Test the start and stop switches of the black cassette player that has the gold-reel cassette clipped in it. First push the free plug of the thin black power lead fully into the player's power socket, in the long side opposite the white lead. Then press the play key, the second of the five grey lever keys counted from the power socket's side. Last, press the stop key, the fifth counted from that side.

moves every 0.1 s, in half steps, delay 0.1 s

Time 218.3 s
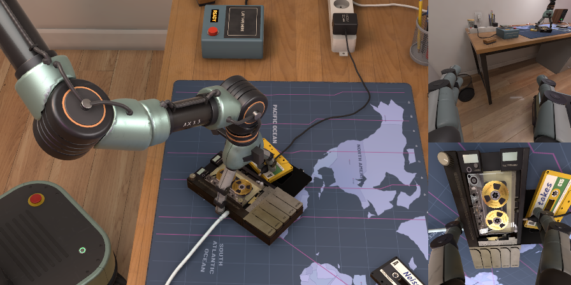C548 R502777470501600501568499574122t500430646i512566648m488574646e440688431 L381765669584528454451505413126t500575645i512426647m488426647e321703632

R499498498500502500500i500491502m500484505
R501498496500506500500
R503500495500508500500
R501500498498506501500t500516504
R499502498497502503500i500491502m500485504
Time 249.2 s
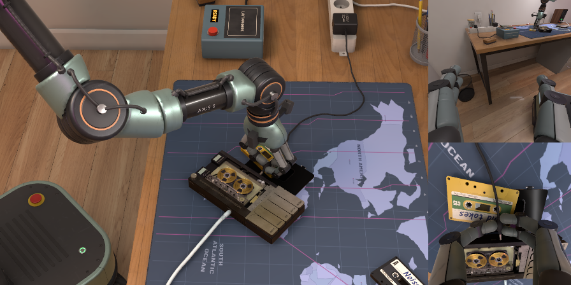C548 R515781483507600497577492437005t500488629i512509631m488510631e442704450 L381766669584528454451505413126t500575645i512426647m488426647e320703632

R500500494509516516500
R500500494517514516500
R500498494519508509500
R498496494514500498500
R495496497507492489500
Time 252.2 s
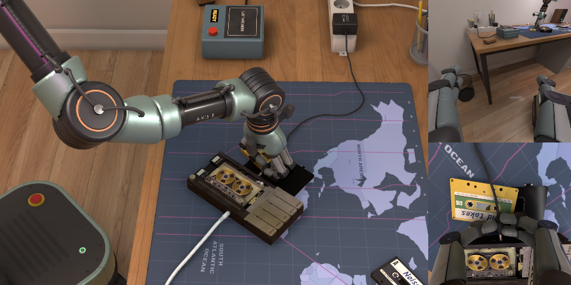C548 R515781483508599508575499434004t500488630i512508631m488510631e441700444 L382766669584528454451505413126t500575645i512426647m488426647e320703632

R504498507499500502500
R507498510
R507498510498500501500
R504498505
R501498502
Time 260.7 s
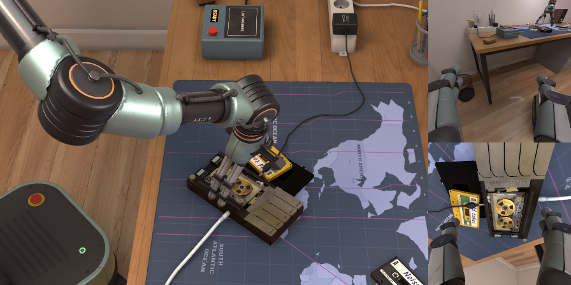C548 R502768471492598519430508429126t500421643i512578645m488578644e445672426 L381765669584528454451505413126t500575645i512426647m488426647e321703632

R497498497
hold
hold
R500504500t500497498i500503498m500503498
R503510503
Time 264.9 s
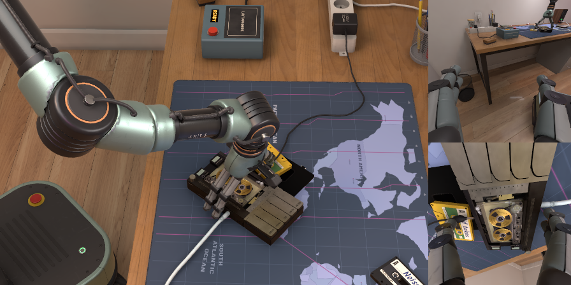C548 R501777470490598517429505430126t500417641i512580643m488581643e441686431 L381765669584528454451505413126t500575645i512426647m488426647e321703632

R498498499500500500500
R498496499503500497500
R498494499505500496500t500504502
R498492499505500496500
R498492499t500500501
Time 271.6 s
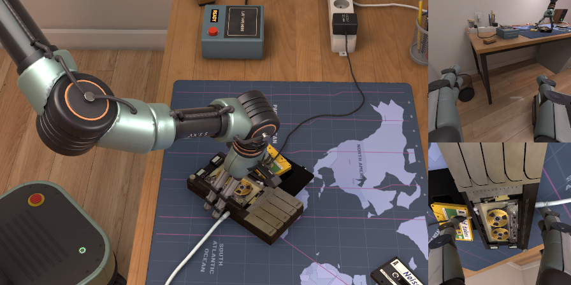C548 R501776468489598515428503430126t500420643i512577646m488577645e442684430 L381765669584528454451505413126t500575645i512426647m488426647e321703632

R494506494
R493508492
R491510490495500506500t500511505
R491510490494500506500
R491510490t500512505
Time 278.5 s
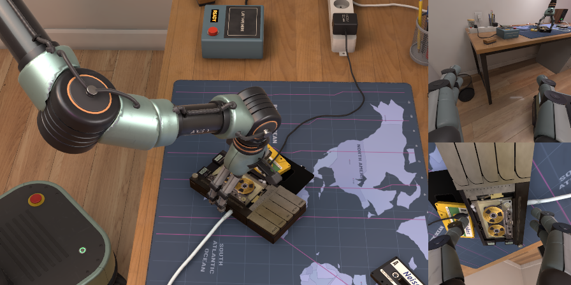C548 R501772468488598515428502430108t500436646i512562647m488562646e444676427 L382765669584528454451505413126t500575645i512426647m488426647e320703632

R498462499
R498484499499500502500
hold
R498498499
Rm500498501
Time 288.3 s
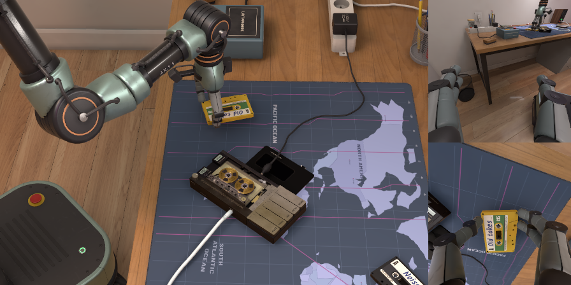C548 R486773519499600502467498594059t500462645i512538646m488538646e427718465 L381766669584528454451505413126t500575645i512426647m488426647e320703632

R487502506500464500500
R487502506500464500500
R487502506500464500500
R487502506500464500500
R487502506500464500500
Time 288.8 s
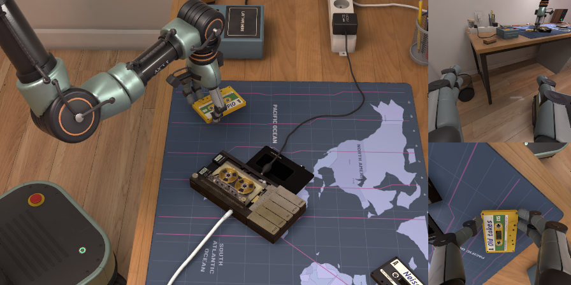C548 R483774521499600501437498577059t500462645i512538646m488538646e425719467 L381766669584528454451505413126t500575645i512426647m488426647e320703632

R488502508502464499500
R488504508502464499500
R487506506500464500500
R487508506500464500500
R487510506500466500500
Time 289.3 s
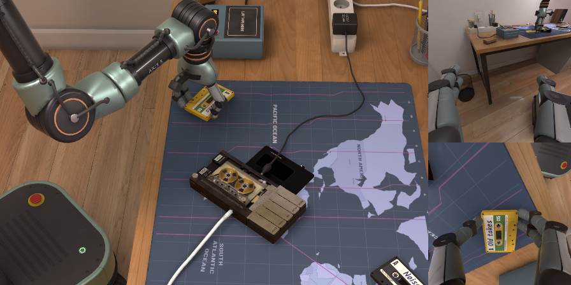C548 R480776523498600501414498551059t500462645i512538646m488538646e422721469 L381766669584528454451505413126t500575645i512426647m488426647e320703632

R492508502500480500500
R498502499500492500500
R499498498
hold
R500500500
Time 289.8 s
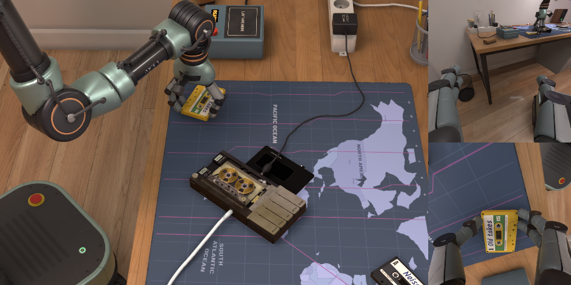C548 R478777524498600501408498539059t500462645i512538646m488538646e421721470 L381766669584528454451505413126t500575645i512426647m488426647e320703632

R499506498
R499510498
R499512498
R499510498
hold
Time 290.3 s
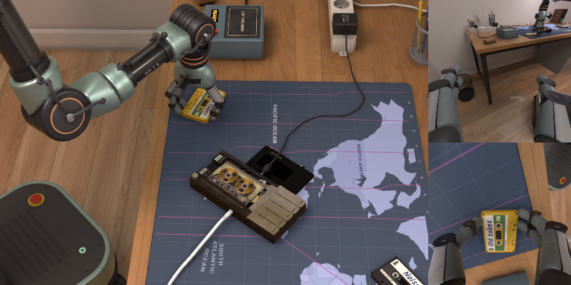C548 R478780524498600501408498539059t500462645i512538646m488538646e420722471 L381766669584528454451505413126t500575645i512426647m488426647e320703632

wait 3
R499500498
hold
hold
R499502498t500506500i500495500m500495500
Rt500501500i500499500m500499500
Rt500498500i500501500m500501500
Rt500497500i500503500m500503500
Rt500496500i500504500m500504500
Rt500490500i500508500m500508500
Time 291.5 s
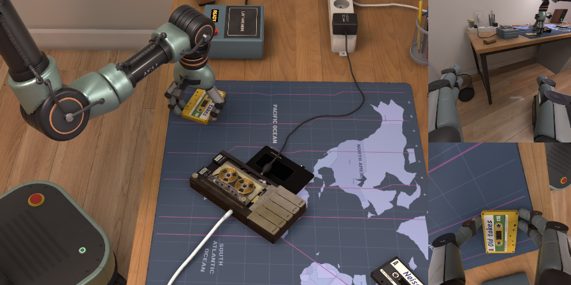C548 R478780524498600501408498539063t500461645i512541647m488540647e420722471 L381766669584528454451505413126t500575645i512426647m488426647e321703632

Rt500488500
Rt500488500i500504500
Rt500492500
Rt500495500
hold
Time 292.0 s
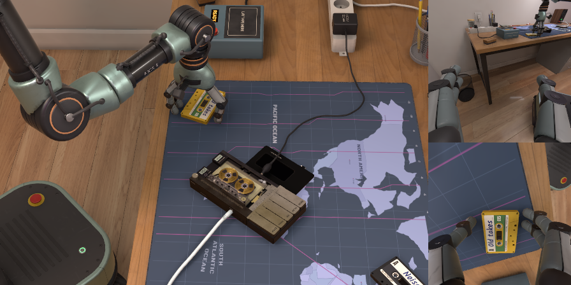C548 R478780524498600501408498539083t500448645i512548647m488547647e420722471 L381766669584528454451505413126t500575645i512426647m488426647e321703632

Rt500499500
hold
Rt500501500
R499490498
R499470498t500502500
R499456498t500503500
R499452498
R499462498
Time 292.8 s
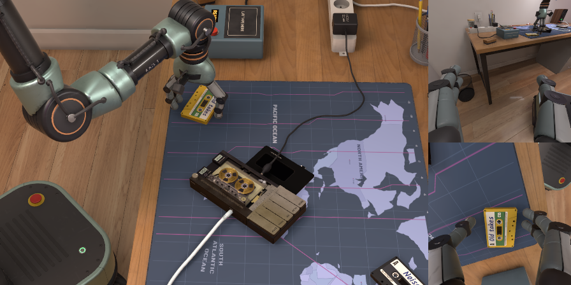C548 R478774524498600501408498539081t500450645i512548647m488547647e422721469 L381766669584528454451505413126t500575645i512426647m488426647e320703632

R499482498
hold
hold
R500498500500546500500t500505500i500495500m500496500
R500498500498592501500
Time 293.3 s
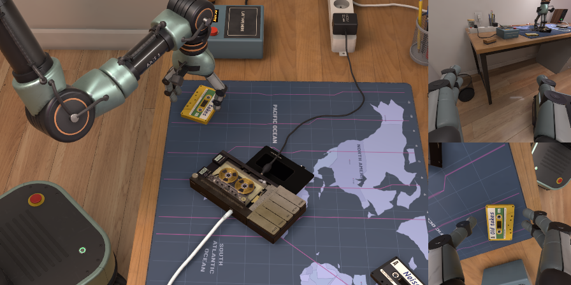C548 R478770524498600501410498543079t500451645i512547647m488547647e423721468 L381766669584528454451505413126t500575645i512426647m488426647e320703632

R499498498498608501500i500496500m500496500
R498500499498606501500i500498500m500497500
R498500499498610501500t500512499i500490499m500489499
R499498498498610501500t500501500i500499500m500499500
R499498498498608501500i500502500m500502500
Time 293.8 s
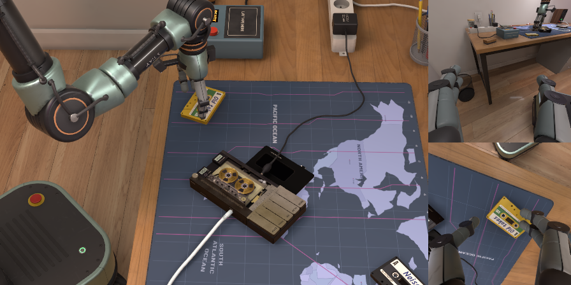C548 R478771524498600501489499599061t500461645i512539646m488539646e423721469 L381766669584528454451505413126t500575645i512426647m488426647e320703632

R499498498498608501500
R499500498498608501500
R499498498498608501500
R499498498498610501500
R502496493498602499500
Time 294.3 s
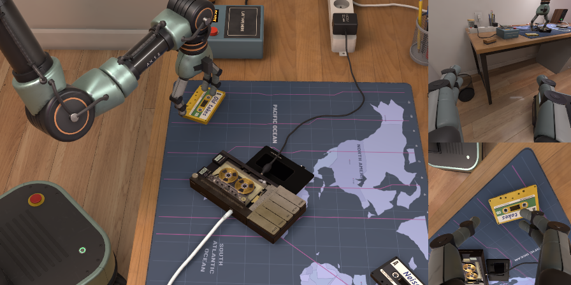C548 R478770524498600500579501561069t500457645i512543647m488542646e423721469 L381766669584528454451505413126t500575645i512426647m488426647e320703632

R515484474494576494500
R530470453489548491500
R538460445486532490500
R539456442485530486500
R538464440487530485500
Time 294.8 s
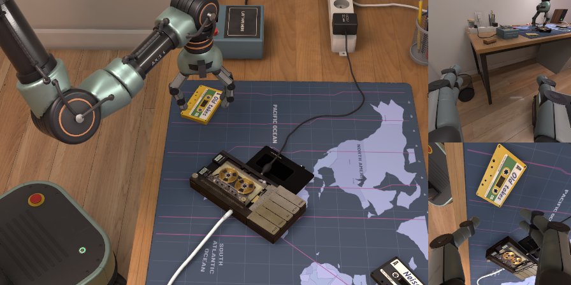C548 R485764514505600491600496509069t500457645i512543647m488542646e429716461 L381766669584528454451505413126t500575645i512426647m488426647e320703632

R536478441487530485500
R538488440487528483500
R538496438487528483500
R537500436488528483500
R538500438488528483500
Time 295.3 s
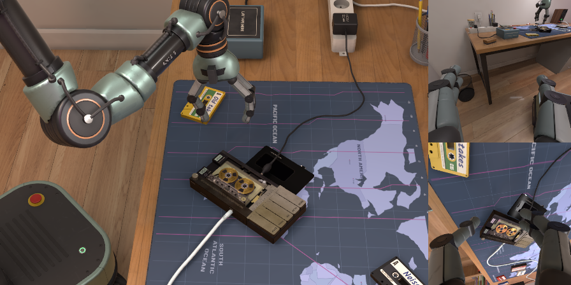C548 R497760498515596477597481483069t500457645i512543647m488542646e434710452 L381766669584528454451505413126t500575645i512426647m488426647e320703632

R537498436488528481500
R539500436489528478500
R537500436491526476500
R537498436491524476500
R539498436491524476500
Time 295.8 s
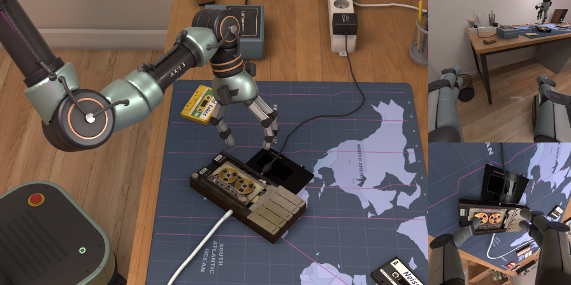C548 R508760480525589462583460462069t500456645i512543647m488542646e436705446 L381765669584528454451505413126t500575645i512426647m488426647e320703632

R539500436491524476500
R539500436490524474500
R537500436492524473500
R535500437492522473500
R537498436491520471500
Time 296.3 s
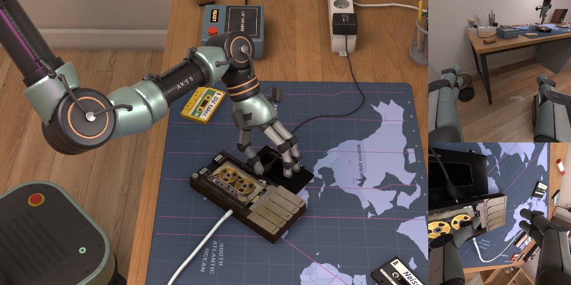C548 R519760463535578448561439449069t500456645i512543647m488542646e437702443 L381765669584528454451505413126t500575645i512426647m488426647e320703632

R537494436493520471500
R533490444494518473500
R521492465497510482500
hold
R497498497499500498500
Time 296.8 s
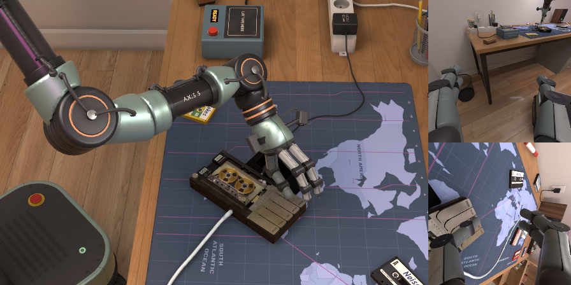C548 R527759450542567439539426445069t500456645i512543647m488542646e438700442 L382765669584528454451505413126t500575645i512426647m488426647e320703632

R498498499
hold
R498506501
R498514499
R498518499
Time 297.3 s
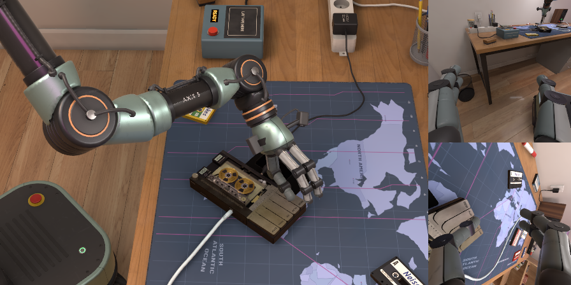C548 R527760449542567439539426445069t500456645i512543647m488542646e438701443 L381765669584528454451505413126t500575645i512426647m488426647e320703632

R498518501
R498516501
R498514501
R498514499
R498512499
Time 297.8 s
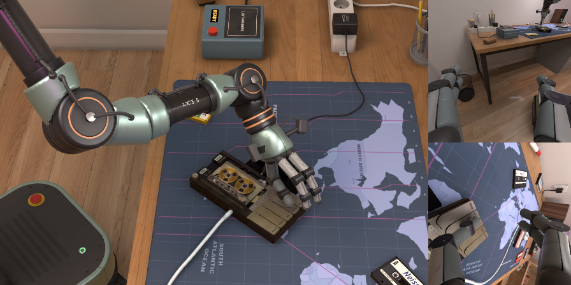C548 R527765450542567439539426445069t500457645i512543647m488542646e437704446 L381765669584528454451505413126t500575645i512426647m488426647e320703632

hold
hold
Rt500497501
hold
R499494496t500496501
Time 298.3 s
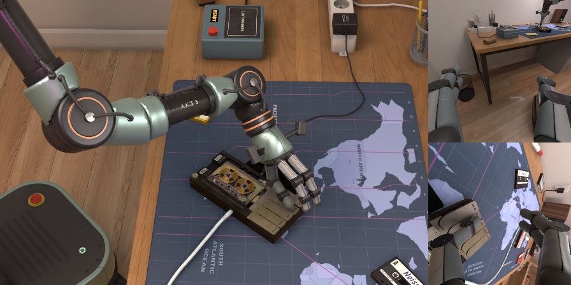C548 R527766450542567439539426445067t500458645i512543647m488542646e436704446 L381766669584528454451505413126t500575645i512426647m488426647e320703632

R499484496t500495500
R499472496
R499464498t500499500
R498476501t500501500
Rt500502500
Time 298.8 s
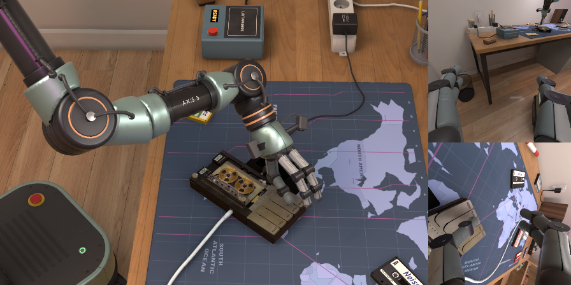C548 R527760449543567439539426445071t500454646i512543647m488542646e438701442 L382765669584528454451505413126t500575645i512426647m488426647e321703632

hold
R499498498
hold
hold
hold
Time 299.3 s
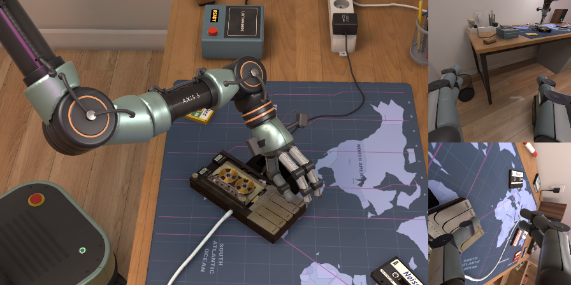C548 R527760449542567439539426445070t500456646i512543647m488542646e438701442 L381765669584528454451505413126t500575645i512426647m488426647e320703632

hold
hold
hold
hold
hold
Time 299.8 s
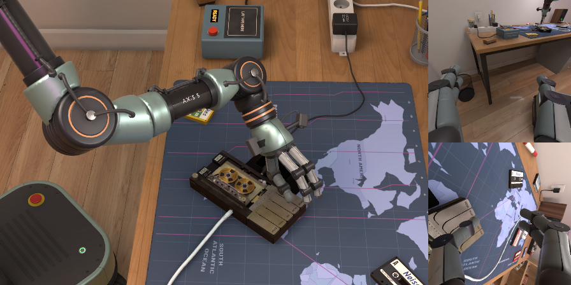C548 R527760449542567439539426445070t500456646i512543647m488542646e438701442 L381765669584528454451505413126t500575645i512426647m488426647e320703632

hold
hold
hold
hold
hold
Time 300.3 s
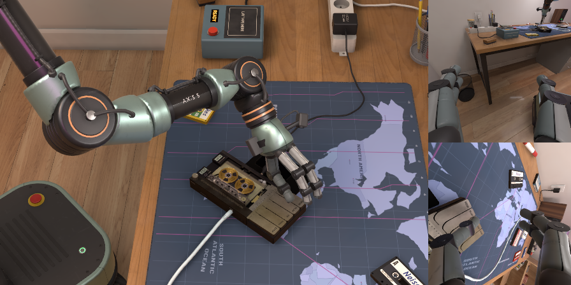C548 R527760449542567439539426445070t500456646i512543647m488542646e438701442 L381765669584528454451505413126t500575645i512426647m488426647e320703632

hold
hold
hold
hold
R478500477
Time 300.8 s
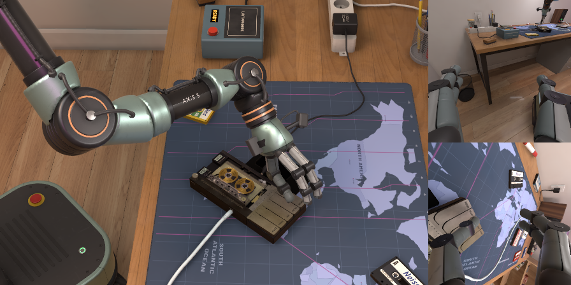C548 R527760449542567439539426445070t500456646i512543647m488542646e438701442 L381765669584528454451505413126t500575645i512426647m488426647e320703632

R459502456
R452502446
R455504449
R474510468
R490516488
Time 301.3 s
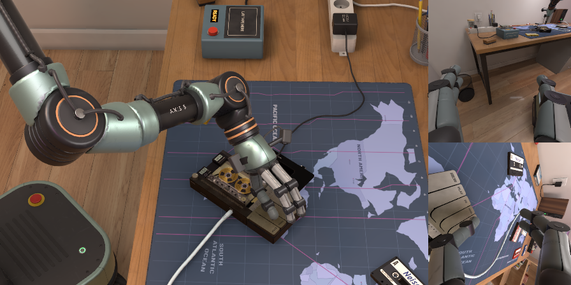C548 R517761438543567439539426446070t500456646i512543647m488542646e435689429 L381765668584528454451505413126t500575645i512426647m488426647e320703632

R498516501
R498514501
R498512499
R498510499
R498508499
